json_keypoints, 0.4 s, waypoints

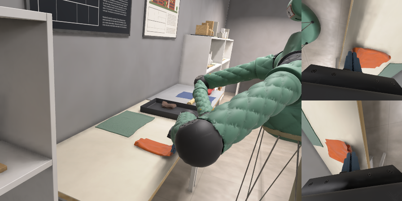R 536 88 51, 62 4 -78, -79 3 -62, 3. L 537 195 57, 27 -17 -95, 96 5 27, 2. Base. Camera 246 1229 618, 38 -88 -28, -91 -42 8
{"right": {"points": [461.6, 82.3, 145.0, 544.8, 87.2, 57.9, 527.1, 87.9, 44.0]}, "left": {"points": [504.7, 216.2, 170.9, 547.8, 195.8, 60.3, 526.8, 194.8, 54.4]}, "base": [0.0, 0.0, 0.000]}

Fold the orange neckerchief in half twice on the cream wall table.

{"right": {"points": [413.6, 82.6, 100.9, 511.3, 87.9, 30.5, 495.0, 88.7, 12.1]}, "left": {"points": [465.8, 216.1, 137.9, 515.1, 195.5, 29.9, 496.2, 194.6, 23.4]}, "base": [-0.2, 0.0, 0.000]}
